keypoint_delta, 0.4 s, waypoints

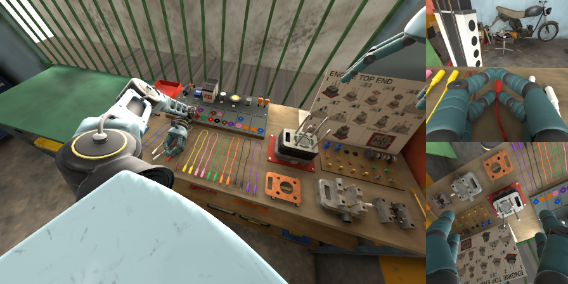R 354 173 272, 0 100 0, -74 0 68, 112, tips 19 -66 131, 19 66 131, -19 66 131, -19 -66 131. L -192 555 343, -28 26 -93, -96 0 29, 0, tips 19 4 132, 19 -7 132, -19 -9 130, -19 9 130. Base. Head 43 54. Camera 1401, 0 81 59, 100 0 0

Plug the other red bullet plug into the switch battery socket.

R500500501500500500500500500 L505476505496502502504503499t500490495i500514493m500511495r500491496 B500500500 E498499
